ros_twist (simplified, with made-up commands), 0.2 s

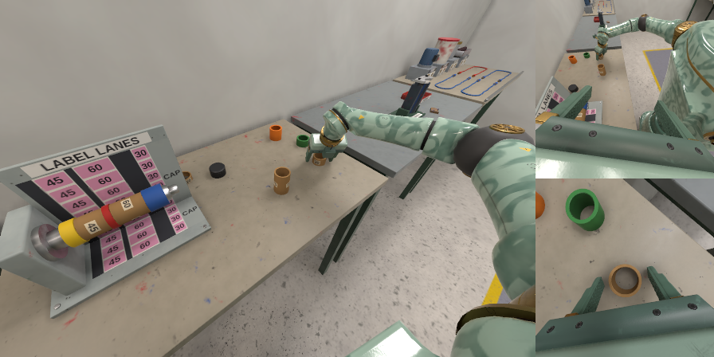R 626 -432 18, 37 -14 -92, -36 -93 -1, 76. L 329 170 366, 11 -85 -52, -98 0 -21, 110. Base. Camera 180 -33 449, 67 -29 -68, -40 -92 0

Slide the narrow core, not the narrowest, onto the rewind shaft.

right_twist: {linear: {x: 0.000, y: 0.000, z: 0.000}, angular: {x: 0.00, y: 0.00, z: 0.00}}
right_gripper: {position: 0.046}
left_twist: {linear: {x: 0.000, y: 0.000, z: 0.000}, angular: {x: 0.00, y: 0.00, z: 0.00}}
left_gripper: {position: 0.110}
cmd_vel: {linear: {x: 0.000, y: 0.000}, angular: {z: 0.00}}
